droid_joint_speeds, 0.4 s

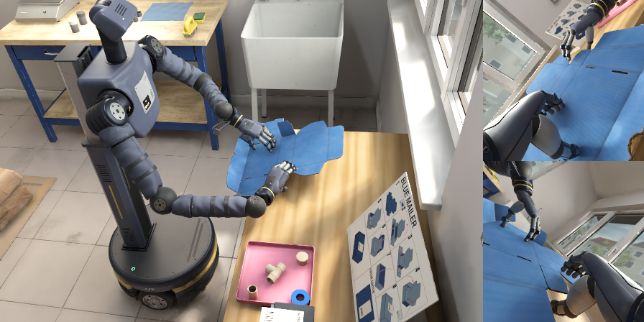R joints 31 22 -16 63 112 -61 -103, 640 -139 827, 46 62 -64, 10 68 73, 58, tips 15 10 125, 21 83 125, 4 84 125, -12 84 122, -28 86 109. L joints 31 33 -60 114 -1 -60 41, 530 63 801, 38 2 -92, -83 46 -33, 76, tips 15 -1 124, 21 -92 125, 4 -92 125, -13 -92 122, -27 -90 109. Torso joints 656. Base. Camera 742 -1330 1961, -16 74 -65, 99 14 -9

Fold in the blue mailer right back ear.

[0.00, -0.06, -0.03, 0.03, -0.05, 0.06, 0.03, 0.39, 0.000, 0.000, 0.000, 0.000, 0.000, 0.000, 0.000, 0.000, 0.000, 0.000, 0.000, 0.000, 0.000, 0.000, 0.000, 0.22, -0.08, 0.02, -0.12, 0.55, -0.29, -0.18, 0.21, 0.000, 0.000, 0.000, 0.000, 0.000, 0.000, 0.000, 0.000, 0.000, 0.000, 0.000, 0.000, 0.000, 0.000, 0.000, 0.000, 0.000, 0.000, 0.000]
